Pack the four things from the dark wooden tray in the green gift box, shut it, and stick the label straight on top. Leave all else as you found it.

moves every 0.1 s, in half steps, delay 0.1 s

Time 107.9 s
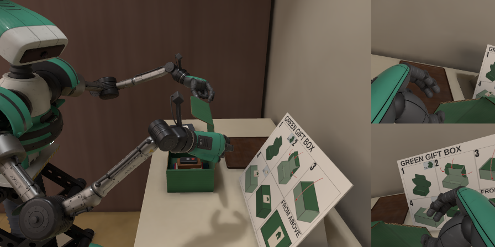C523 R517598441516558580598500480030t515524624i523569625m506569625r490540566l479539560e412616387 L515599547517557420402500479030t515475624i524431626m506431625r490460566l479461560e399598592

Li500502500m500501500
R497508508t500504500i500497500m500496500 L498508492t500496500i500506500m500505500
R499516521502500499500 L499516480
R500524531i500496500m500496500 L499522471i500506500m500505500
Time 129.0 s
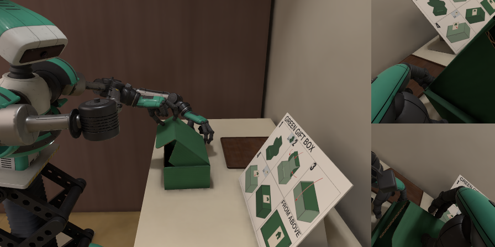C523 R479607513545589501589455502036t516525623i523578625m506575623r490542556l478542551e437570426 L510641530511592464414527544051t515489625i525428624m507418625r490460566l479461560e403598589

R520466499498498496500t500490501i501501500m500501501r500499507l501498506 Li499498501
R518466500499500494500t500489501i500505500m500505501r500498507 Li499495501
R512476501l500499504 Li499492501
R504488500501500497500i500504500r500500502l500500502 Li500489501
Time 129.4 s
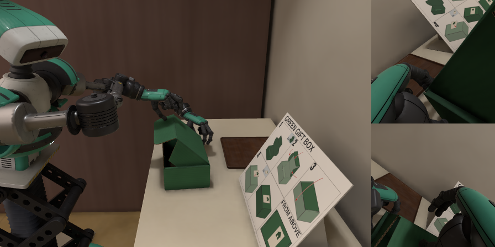C523 R483599513547588502588453504055t515512625i524582626m506582625r490541562l479540556e437566424 L509642530510593464415527545050t515489625i524429625m507418625r490460566l479461560e403598589

Rr500500502l500500502 Li500491500
Rr500500502 Li500494500
Rt500498500i500502500m500502500 L495500498
R493504499t500493500i500508500m500507500r500499501l500500501 L491498500500496500500
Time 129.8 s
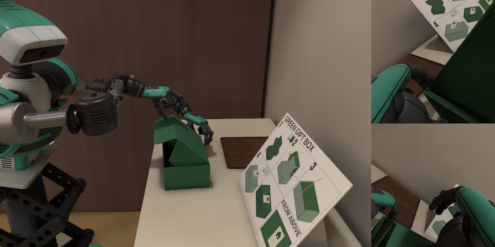C523 R484598513547588502588453504060t515509625i524584626m506584626r490541564l478540558e437566424 L509642530510593464415527545055t515489625i524419625m507418625r490460566l479461560e403598589

R488506497499498498500t500490500i500510500m500509500r500499501 L486498503499492498500
R485508496501496497500r500499501 L479496503499490498500
R482508495501496497500l501499501 L477496502501488497500
R482510495499496498500 L479496503501488497500
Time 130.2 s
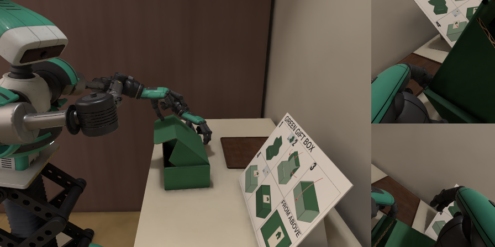C523 R482599512548588503588452505078t515500625i524594626m506593626r490540566l478540559e437566423 L507642530512593464413527541056t515489625i524418626m507418625r490460566l479461560e400597591

R482510495499496498500m500501500 L481498502499490498500
R483510497501496497500 L484498499
R486510498 L486498498500498500500
R488516499 L488500497
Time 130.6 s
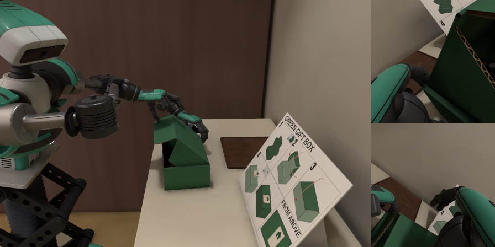C523 R479601511550587505586450508081t515499625i524594626m506594626r490540566l479539560e437567421 L504641531516592465411528535057t515489625i524417626m507418625r490460566l479461560e396595594

R495524498500498500500 L488500499
R498530501 L490500498
R500532500
R503534501t500501499e501514502 Li500502499
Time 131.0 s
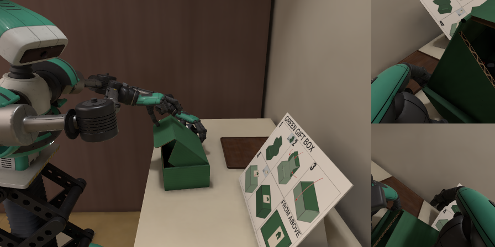C523 R479604511550587505586450508081t515499625i524594626m506594626r490540566l479539560e437569421 L503641531516592465411528535057t515489625i524416626m507418625r490460566l479461560e396594595

R507532501
R510528502 Li500503500
R512528501499500498500
R513528500
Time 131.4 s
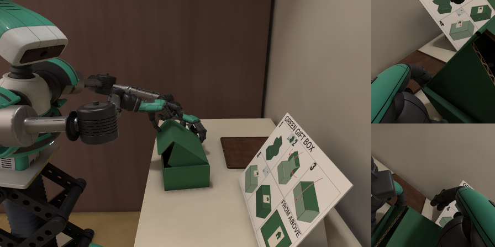C523 R481611512549587505586450508080t515499624i524594626m506594626r490540566l479539560e437572422 L503641531516592465411528535057t515489625i523417625m507418625r490460566l479461560e396595595

R516528501500500496500
R521522501
R523518502t500501501 Li501503500
R516514501
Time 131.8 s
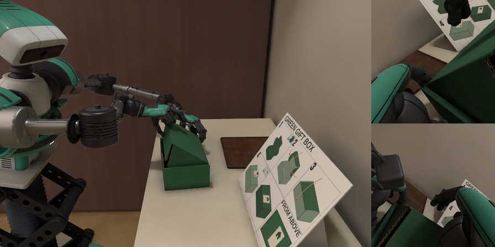C523 R485615512551586505585449508081t515499624i524594626m506594626r490540566l479539560e437575422 L503641531516592465411528535057t515489625i523417625m507418625r490460566l479461560e396595595

R506508499 Li501504500
Rt500505501
hold
Rt500504501i500499500m500499500
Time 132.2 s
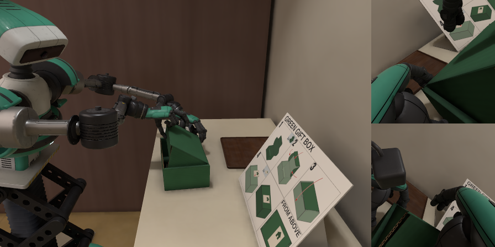C523 R486617512551586505586449509083t515496624i524594626m506594626r490540566l479539560e437575422 L503641531516592465411528535057t515489625i524417626m507418625r490460566l479461560e396595595

R494506496500498500500t500502501i500493500m500493500 Li500504499
R487512491501494502500t500504501i500499500m500499500
R485518492500494504500t500510501i500499500m500498500r500500499l500500499e499504485
R487518495500496504500r500501498l500500498
R490518498t500510501i500499501
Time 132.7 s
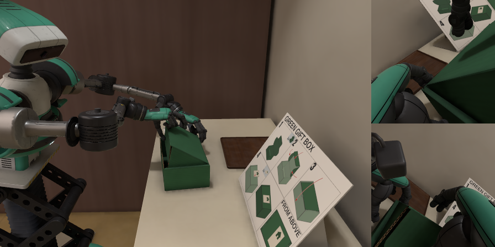C523 R485619511549587506586451511079t516497625i524592626m506591626r490540566l479539560e437575420 L503641531516592465411528535056t515489625i524418625m507418625r490460566l479461560e396595595

R488520497500500504500i500498500m500498499r500500498l500501498
R488518497500500504500t499508500m500498500 Li501502501
R488518499500500504500m500499500 L496500500
R486514498500500496500t499507500i500499500m500499500
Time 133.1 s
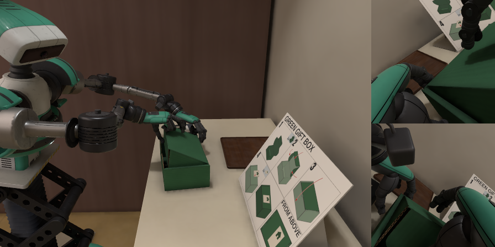C523 R483622511546589506588454512073t516502625i524589626m506589625r490541564l479540557e437576420 L503641531516592465411528535056t515489625i524419625m507418625r490460566l479461560e396594595

R484510499502500486500t500507500i500498500m500498500r500500499 Li500501500
R484510499503500479500t500507500i500497500m500497500
R486510498503500479500t500508500
R488508499504500485500t500508500i500497500m500497500e500506504 Li499501500
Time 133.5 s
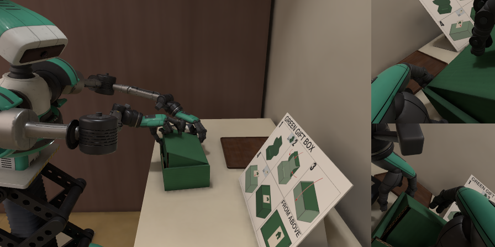C523 R481624511552585507584447511068t515505625i524587626m506587625r490541563l479540557e437578420 L502641531516592465411528535056t515489625i524419626m507418625r490460566l479461560e396594595

Rt500507500i500497500m500497500 Li499501500
Rt500506500i500496500m500496500
Rt500507500i500496500m500496500l500500499 Li500501500
R500504500500500500500t500500499i500501500m500501500r500499504l500499503 Lt500499500m500501501
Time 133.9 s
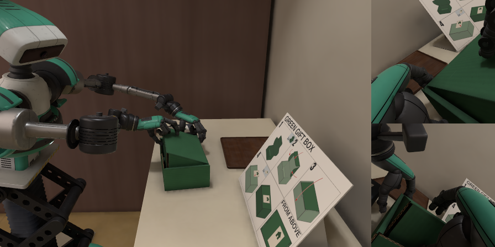C523 R479625510558581508581442511060t515509625i524584626m506583625r490541562l479540557e437579421 L502641531516592465411528535056t515489625i523418626m507418625r490460566l479461560e396594595

R498502501497500512500l500499503 L503486507t500493500i501500500m500507501
R496500500495500527500r500499505l500500502 L509466518499500498500t500488500m500512500
R491504500493500541500 L502452523495500485500t500489500m500512500
R486512498492500548500t500500501r500500503 L484454521490502469500t500496500m500506500
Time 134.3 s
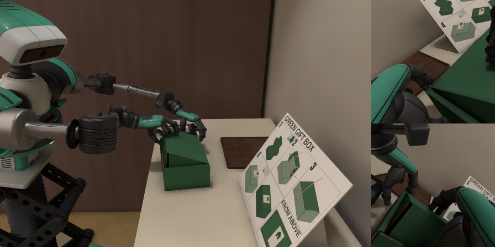C523 R478625510550586506585449512060t515509624i524584626m506584625r490540566l478539559e437578420 L504637532516592465411529535047t515483625i524418626m507425626r490460566l479461560e396594595

R484518499493500541500i500499500r500500501e500502496 L464458517486504462500t500496500m500503500
R487518500498500528500r500500499e500504500 L450462516485506465500t500496499i499504500m500503499
R489520501498500519500m500497500 L444466512484506468500t500499500i499501500m500501500
R491520500498500514500 L442470513486504471500t500499500i500506500
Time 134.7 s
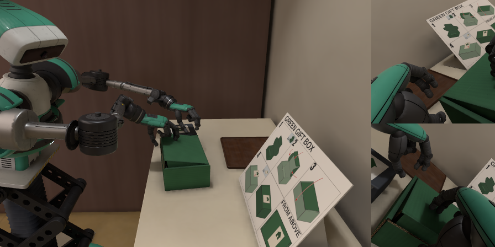C523 R475628510523597503596476513062t515509625i524585626m506587625r490540567l478539559e437578419 L498627536537582456422553533034t515475624i524420626m507432625r490460566l479461560e381590602

R493518499498500510500m500496500r500500499 L444480514489500477500i500510500m500499500
R496516500499500507500m500495500 L447490515490498480500t501492498i500504499m500503498
R497516499 L450496511490498480500t502479494i499507498m499509496r500500497l500500498e452558488
R497514499500500504500m500495500 L450496511489498481500t500501500i500504500m500499500r500500501l501500500e450570480
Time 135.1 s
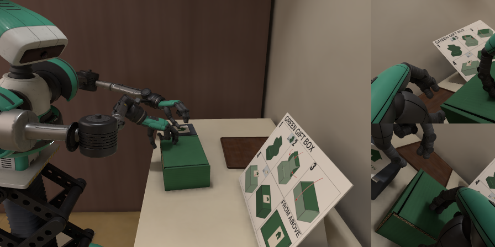C523 R474631510517599502598483513061t515509625i524584626m506585625r490540566l478539559e437580420 L488622538549571450432567529025t515471624i523427625m506434624r490460566l479461559e368596603

R496514497500500504500 L452496512489498483500t500499500i500505500m500500501r500500499l500500499e450578471
R496516497498500505500 L451498513489498483500t499512503i501501501m500494502r500500502l500500501e448588456
L440510518489492477500m500497501r500500501
L427524524486486471500
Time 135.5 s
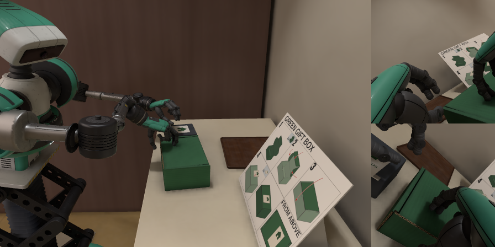C523 R474632510516599503598484514061t515509625i524585626m506585625r490540566l478539559e437580420 L481620540557562447440576524021t515469623i524432625m506434625r490460565l479461559e358607598

L420536528484482468500
R496504497498498505500 L426550531485478465500
R498488496499496507500 L437568535485476465500e457590325
R511476486499486507500m501494500 L450576533487474469500e490564347
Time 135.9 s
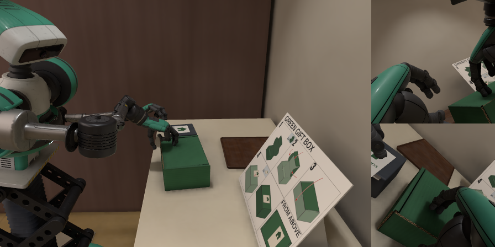C523 R474632510516599502598484514062t515509625i524585626m506586625r490540566l478539559e437579420 L467625546576542450456589510028t515475624i524431626m506432625r490460566l478461559e336631570

R535470458496468511500m500499500 L469570528491478473500e517544385
R555474431494452516500m500502500 L485556520495482480500e533530426
R567482410494444516500m500503500 L495532509
R570486402494442514500
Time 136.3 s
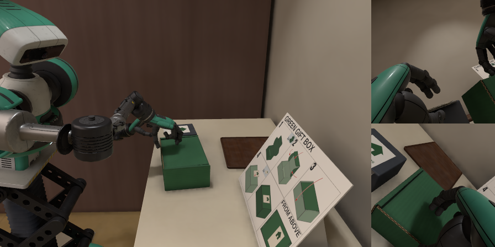C523 R482626501506600502592494539060t515509625i524584626m506582625r490540566l478539559e435576403 L461639553590523462475597497028t515475624i524431626m506432625r490460566l478461559e334641542

R567486396493442512500m500502500
R562482399494442510500
R556478400495442507500
R548474410494446505500
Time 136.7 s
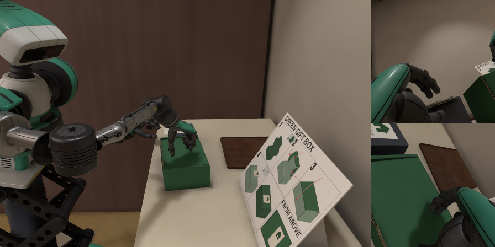C523 R494623482499600498573502569061t515509625i524584626m507584625r490540566l478539559e431575392 L461639553590523462474597497028t515475624i524431626m506432625r490460566l478461559e334640542

R534476432494456505500
R519482457495468503500
R506492481498482501500
L496502500499500498500
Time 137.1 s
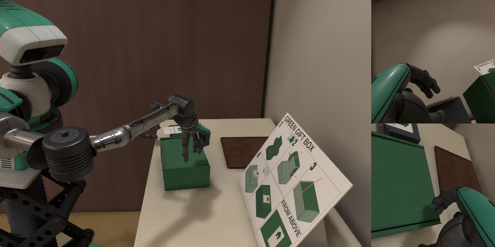C523 R502618468497600494548507588061t515509625i524584626m507585625r490540566l478539559e430576390 L461639553590523462474597497028t515475624i524431626m506432625r490460566l478461559e334640542

hold
hold
L498500501e518508500
R496500500 Le527512482
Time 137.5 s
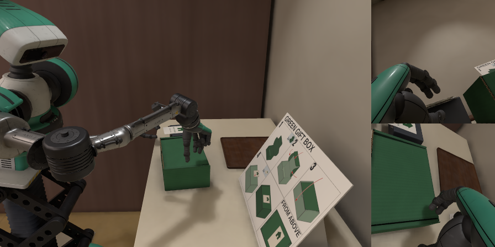C523 R502618467497600494545507589061t515509625i524584626m507585625r490540566l478539559e430576390 L461639553590522462475597497028t515475624i524431626m506432625r490460566l478461559e334641542

Le535516463
Le542518453
L504502500t500494500i500506500m500505500
L518498500
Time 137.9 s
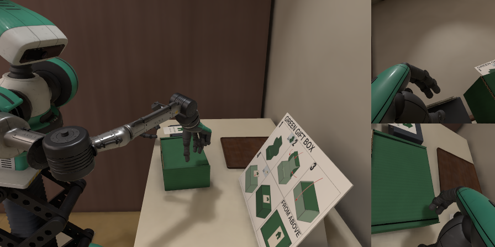C523 R502618467497600494545507589061t515509625i524584626m507585625r490540566l478539559e430576390 L461639553590522462475597497028t515475624i524431626m506432625r490460566l478461559e338642535

L528496502498498501500t500494500i500506500m500505500
L533496504t500495500i500506500m500505500
L532496502t500496500i500506500m500505500
L532494502t500495500i499506500m500505500
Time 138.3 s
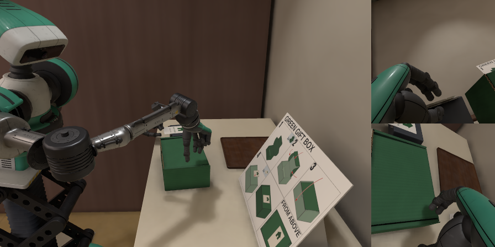C523 R502618467497600494545507589061t515509625i524584626m507585625r490540566l478539559e430576390 L466638553590522463475597496014t515468625i524439626m506438625r490460566l478461559e343644534

L525496501t500495500i499506500m500505500
L512498501500498500500t500495500i500506500m500505500
Lt500495500i500505500m500505500
Lt500495500m500505500
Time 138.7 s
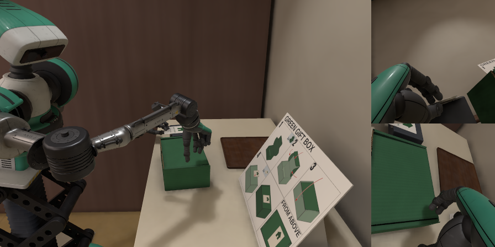C523 R502618467497600494545507589061t515509625i524584626m507585625r490540566l478539559e430576390 L472637553590522463475597496000t515461625i524447626m506445626r490460566l478461559e347645536

Lt501490496i498506497m500505497r500500499l500500499
Lt502478490i497511495m499510494r500500497l501500498
Lt504469483i496516492m498514490l501499497
Lt504471485m498514492r500500497
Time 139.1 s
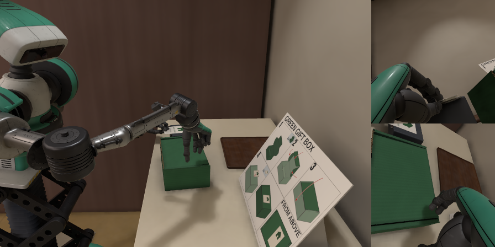C523 R502618467497600494545507589061t515509625i524584626m507585625r490540566l478539559e430576390 L472637553590522463475597496000t515459624i523449626m507447625r490460565l479461559e347645535

L499494503499500507500t504471485i497517492m497514492r500500497l501500497
L506478504497500517500r500500497l500500498
L512464506496500524500i499517492r500500497l500500498
L516456506496500524500r500499497l500500498
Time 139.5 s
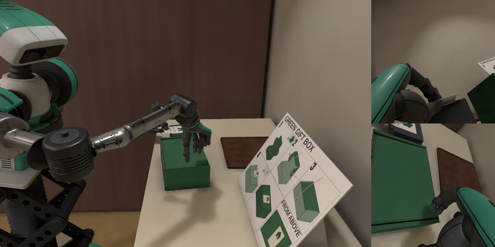C523 R502618467497600494545507589061t515509625i524584626m507585625r490540566l478539559e430576390 L472635554588528463467594495000t516458624i523449626m509449624r490460561l479460555e344644541

L520454504496500520500e502480597
L520454504497500517500i496516492r500499498l500499498
L515454504498498514500
L513452505498498514500
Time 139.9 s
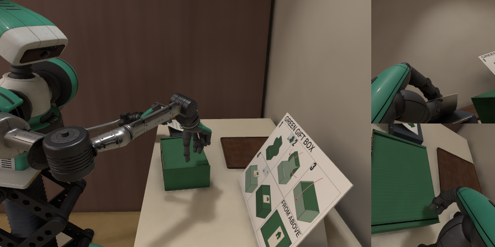C523 R502618467497600494545507589061t515509625i524584626m507585625r490540566l478539559e430576390 L476627554584539462455589493000t516458624i523449625m509448624r490459558l479460553e342640556

L512454503498500510500r500499499l500499499
L510454502499500507500
L509458496
L506460481499498498500i496516493r499499499
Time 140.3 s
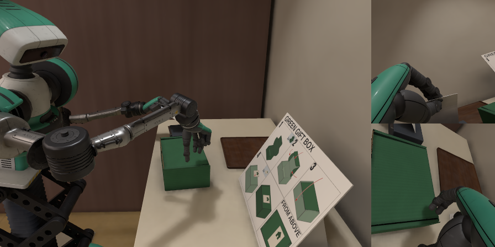C523 R502618467497600494545507589061t515509625i524584626m507585625r490540566l478539559e430576390 L479618555580546462448585492000t516458624i523449625m509448624r490458557l478459551e343629576

L505466460500496491500
L503472434502496486500
L505480415501496484500e556510506
L508490407501498484500e562526490
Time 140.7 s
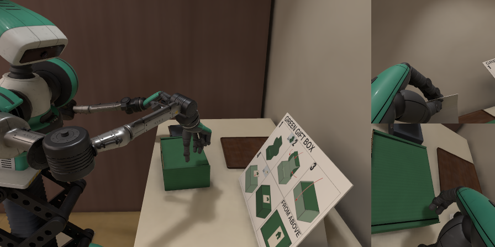C523 R502618467497600494545507589061t515509625i524584626m507585625r490540566l478539559e430576390 L481610547583542464452587491000t516458624i524449626m509448624r490457556l478459551e347622586

L510498406504498485500e563542469
L510504406504500485500e560554449
L507510405502500486500e553562430
L507514405502502486500
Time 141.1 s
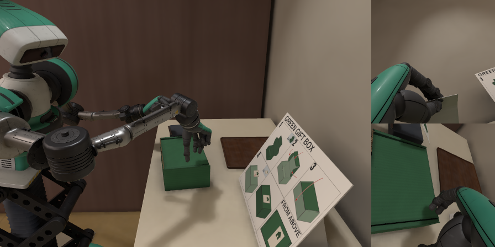C523 R502618467497600494545507589061t515509625i524584626m507585625r490540566l478539559e430576390 L484608528588534466462592492000t516458624i524449626m509448624r490457556l478459551e356629580

L507518405502504486500i495515493m496514492
L508522407503504488500
L505524409503506488500t504471485i494513494
L503524410504506485500i493510496
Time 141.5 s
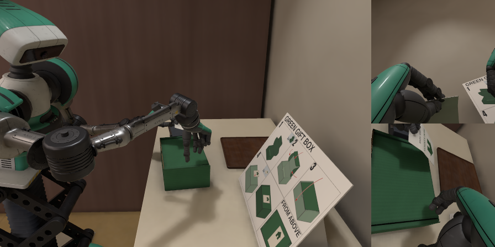C523 R502618467497600494545507589061t515509625i524584626m507585625r490540566l478539559e430576390 L486612507590525465472596494000t515458624i527451625m507447625r490457556l478459551e364639565

L499530425503506488500t506471485i495513494
L492540451503504492500i497518491m498514492
L486544476i495516492
L483540493i494513494
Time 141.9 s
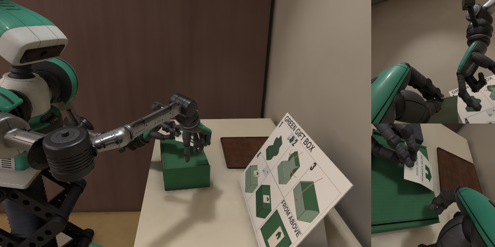C523 R502618467497600494545507589061t515509625i524584626m507585625r490540566l478539559e430576390 L486617494591519463479598496000t515458624i525450625m507447625r490457556l478459551e369640563

L483534497
L481530498500502500500m496515491
L486524498i498518491
L491514500i499520491
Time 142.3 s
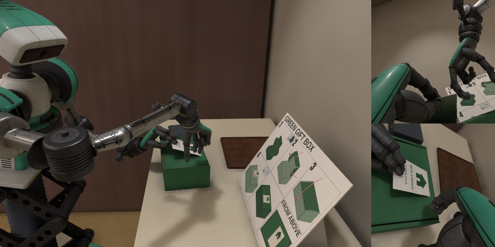C523 R502618467497600494545507589061t515509625i524584626m507585625r490540566l478539559e430576390 L483625492591518462479598497000t515457623i519448626m508448624r490457556l478459551e369639565

hold
Li496516492
hold
R495504509 Li495513494
